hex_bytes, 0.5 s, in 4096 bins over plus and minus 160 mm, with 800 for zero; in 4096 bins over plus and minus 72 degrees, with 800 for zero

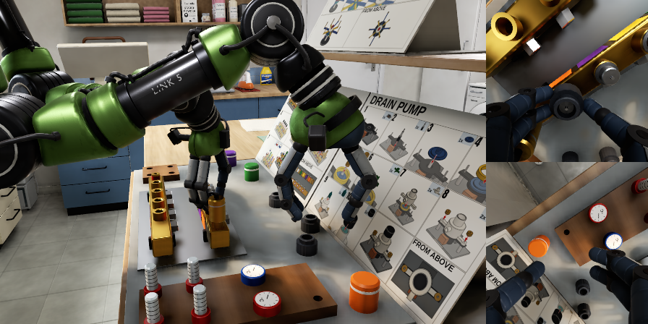R 101 214 473, 0 100 0, -97 0 24, 50, tips 0 -34 145, 12 33 147, -12 33 146. L -66 283 690, 1 100 0, 48 0 88, 32, tips 0 26 146, 12 -24 147, -12 -23 147. Base. Camera 377, -1 30 95, 100 2 0

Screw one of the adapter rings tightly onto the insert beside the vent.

8008008008008008009A18008008008008008008008008007F57FB803803802DBFE688006E67838008D67AC8008C87B0800800800
